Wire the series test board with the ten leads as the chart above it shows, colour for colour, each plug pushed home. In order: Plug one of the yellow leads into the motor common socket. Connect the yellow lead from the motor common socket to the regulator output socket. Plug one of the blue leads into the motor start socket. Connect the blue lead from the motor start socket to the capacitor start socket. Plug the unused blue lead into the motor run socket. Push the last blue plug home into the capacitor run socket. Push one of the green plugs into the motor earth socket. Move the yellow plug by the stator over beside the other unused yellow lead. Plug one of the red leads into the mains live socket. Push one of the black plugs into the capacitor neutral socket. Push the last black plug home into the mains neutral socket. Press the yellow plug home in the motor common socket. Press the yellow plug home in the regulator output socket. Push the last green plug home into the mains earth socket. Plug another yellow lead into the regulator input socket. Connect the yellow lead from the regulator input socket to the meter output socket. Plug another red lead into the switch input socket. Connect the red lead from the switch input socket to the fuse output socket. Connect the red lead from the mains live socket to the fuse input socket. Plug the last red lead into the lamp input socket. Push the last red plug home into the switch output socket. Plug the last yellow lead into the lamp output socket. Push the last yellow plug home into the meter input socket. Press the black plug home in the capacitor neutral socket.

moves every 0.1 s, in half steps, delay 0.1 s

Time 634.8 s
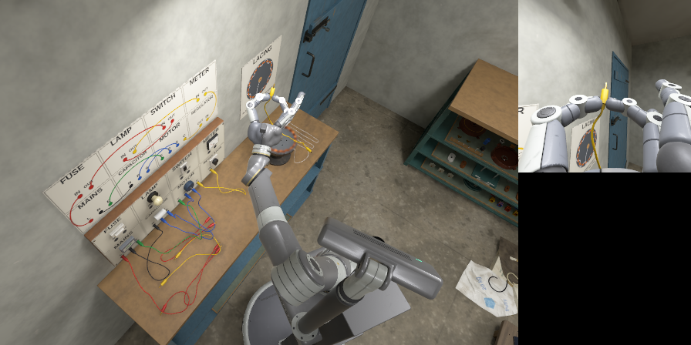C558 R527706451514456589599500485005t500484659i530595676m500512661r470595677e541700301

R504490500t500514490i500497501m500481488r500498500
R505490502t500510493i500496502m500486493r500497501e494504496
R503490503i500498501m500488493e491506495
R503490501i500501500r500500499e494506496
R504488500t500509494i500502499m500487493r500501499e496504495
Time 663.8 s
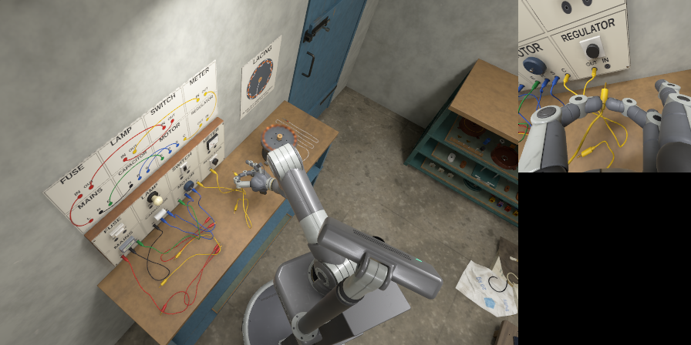C558 R502856463419541542556533576005t500484659i530594677m500512661r470594677e541733403

R445524541
R449516539
R455512533e498514505
R463506527
R478502520
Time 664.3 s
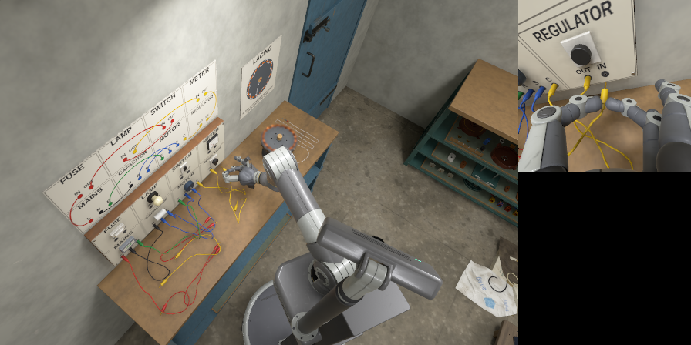C558 R487862473418542540555535576005t500484659i530594677m500512661r470594677e538742407

R487502510m500475483
R493500503t500514490i500498500m500480487r500498501
Rt500510493i500497501m500485491r500496501
Rt500509494m500487493r500498501
R500500500i500501500
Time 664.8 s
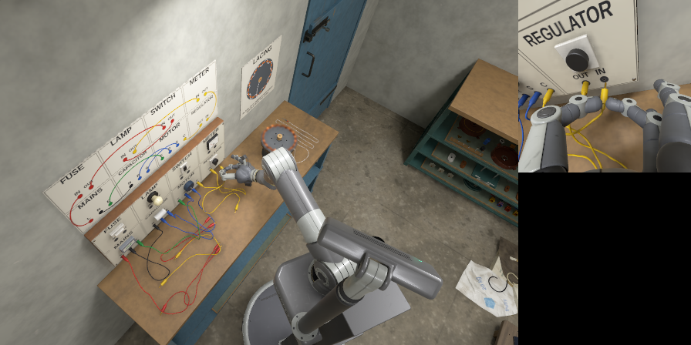C558 R485862475419542540555534576005t500484659i530592677m500512661r470591678e537743407

Rr500502499
hold
hold
hold
Ri500501499m500487492r500501500
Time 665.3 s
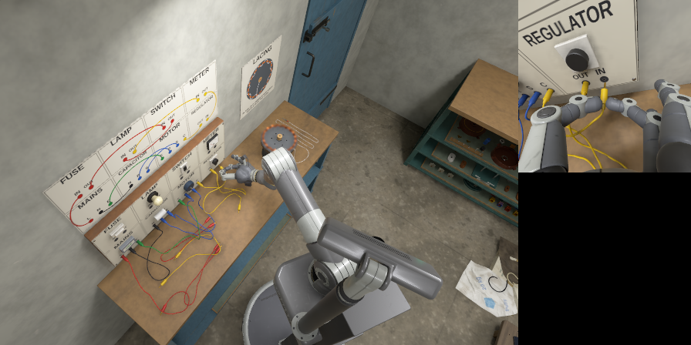C558 R485862475419542540556534576005t500484659i530593677m500512662r470593677e537743407

hold
R498500501499498498500
R493502503496498495500
R489502504495498493500e499492496
R491502504496498495500e507492502
